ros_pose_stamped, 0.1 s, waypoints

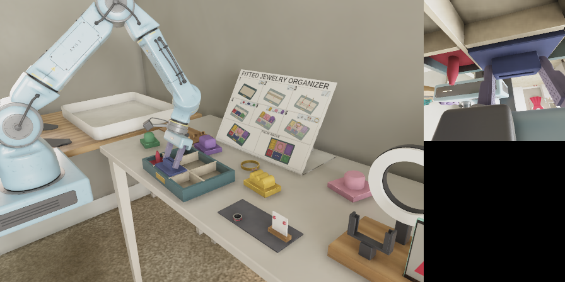R 415 -143 64, -45 4 -89, -6 -100 -1, 53. Camera -28 -949 481, 57 73 -37, 78 -63 -5
pose: {position: {x: 0.4154, y: -0.1425, z: 0.0636}, orientation: {x: -0.973, y: 0.027, z: 0.230, w: 0.013}}
gripper: {position: 0.0529}

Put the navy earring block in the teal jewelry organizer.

pose: {position: {x: 0.4155, y: -0.1425, z: 0.0600}, orientation: {x: -0.975, y: 0.028, z: 0.221, w: 0.011}}
gripper: {position: 0.0431}
